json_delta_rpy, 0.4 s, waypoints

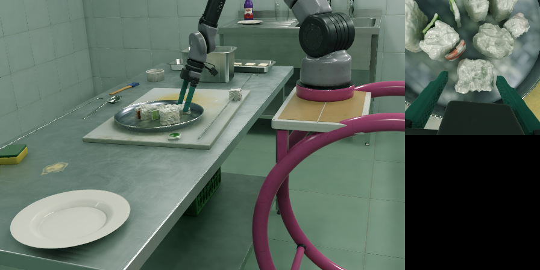R 748 -175 911, 29 21 -93, 59 -81 0, 80. Camera 46 1457 1436, 34 -88 -34, -94 -34 -5

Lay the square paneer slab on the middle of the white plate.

{"arm": {"position": {"x": 3.5, "y": 3.0, "z": -11.3}, "rotation": {"roll": -0.1, "pitch": -0.1, "yaw": 0.0}}}
